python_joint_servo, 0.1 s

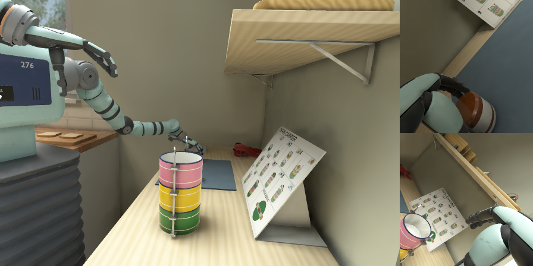R joints 66 56 -38 136 81 -75 65, 382 -26 1267, 27 32 -91, 58 70 42, 81, tips 13 -10 103, 20 89 104, 5 90 105. L joints -1 41 58 54 83 -71 -41, 262 741 897, 19 5 -98, -95 -26 -19, 68, tips 13 1 104, 20 -80 105, 5 -80 105. Torso joints 376. Base. Camera 768 -348 1259, -39 90 -19, 91 41 4
right.servo_j([1.156, 0.973, -0.671, 2.370, 1.408, -1.309, 1.141])
right.gripper.move(0.081)
right.move_thumb(0.013, -0.010, 0.103)
right.move_index(0.020, 0.089, 0.104)
right.move_middle(0.005, 0.090, 0.105)
left.servo_j([-0.023, 0.710, 1.004, 0.945, 1.444, -1.232, -0.718])
left.gripper.move(0.068)
left.move_thumb(0.013, 0.001, 0.104)
left.move_index(0.020, -0.080, 0.105)
left.move_middle(0.005, -0.080, 0.105)
torso.move(0.376)
base.move(0.000, 0.000, 0.000)

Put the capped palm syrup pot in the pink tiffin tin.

left.servo_j([-0.024, 0.710, 1.004, 0.947, 1.442, -1.231, -0.717])
left.gripper.move(0.064)
left.move_thumb(0.013, -0.003, 0.104)
left.move_index(0.020, -0.078, 0.105)
left.move_middle(0.005, -0.077, 0.105)
